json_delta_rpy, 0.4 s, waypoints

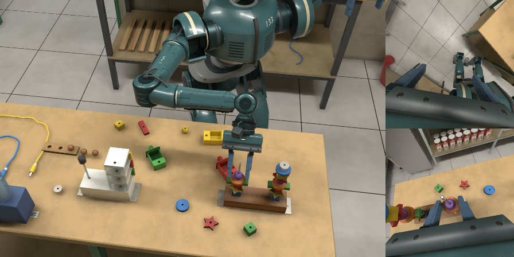R 581 -262 142, 56 -31 -77, -49 -87 0, 39. L 272 315 376, 0 0 -100, 0 -100 0, 110. Base. Camera 1172 -633 1114, -62 24 -75, 36 93 0

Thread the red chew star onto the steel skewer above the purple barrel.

{"right": {"position": {"x": -36.7, "y": 5.1, "z": 16.5}, "rotation": {"roll": 0.0, "pitch": 0.0, "yaw": 5.9}, "grip": 0.60}}
